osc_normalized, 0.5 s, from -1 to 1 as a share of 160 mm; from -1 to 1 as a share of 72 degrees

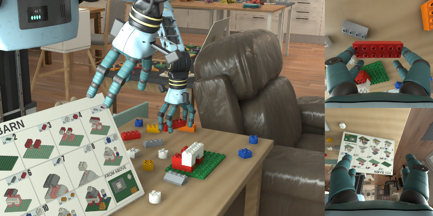R 531 -235 381, -39 -4 -92, 10 -99 0, 112, tips 19 -66 131, 19 66 131, -19 66 131, -19 -66 131. L 309 390 75, 0 0 -100, 31 95 0, 91, tips 19 51 131, 19 -56 130, -19 -44 131, -19 43 132. Base. Camera 1071 -958 626, -50 81 -30, 85 52 1

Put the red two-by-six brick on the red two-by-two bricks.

[0.000, 0.000, 0.000, 0.000, 0.000, 0.000, -1.00, 0.000, 0.000, 0.000, 0.000, 0.000, 0.000, 0.000, 0.000, 0.000, 0.000, 0.000, 0.000, 0.096, -0.161, 0.047, -0.002, -0.002, 0.566, -0.36, 0.000, 0.000, 0.000, 0.000, 0.000, 0.000, 0.000, 0.000, 0.000, 0.000, 0.009, -0.006, 0.000, 0.000, 0.000]
